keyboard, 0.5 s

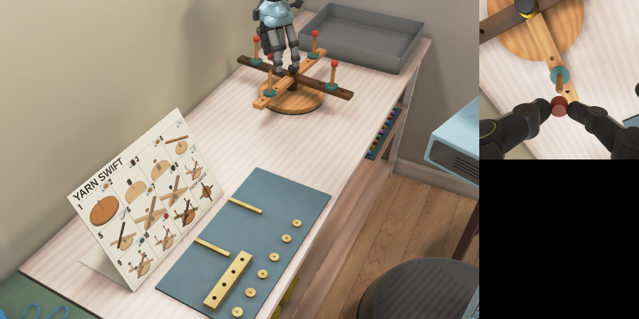R 92 761 1387, -1 100 1, 47 2 -88, 17, tips 0 -21 175, 30 94 176, 0 19 178, -30 95 176. Base. Camera 1006, 0 65 76, 100 1 0

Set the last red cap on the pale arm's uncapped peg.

> r1 x15
